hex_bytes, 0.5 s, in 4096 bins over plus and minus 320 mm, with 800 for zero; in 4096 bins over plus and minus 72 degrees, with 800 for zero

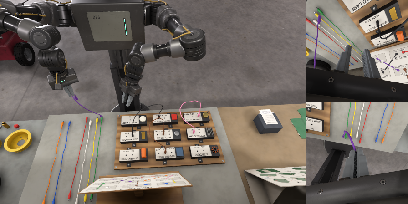R -387 661 568, 0 100 1, -88 0 -47, 2. L -140 770 600, -29 91 -30, 73 1 -69, 24. Base. Camera 1032, 0 79 62, 100 0 0

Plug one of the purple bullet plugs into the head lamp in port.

84474F912800800800FF078D692B3C7E68017E36A4800800800
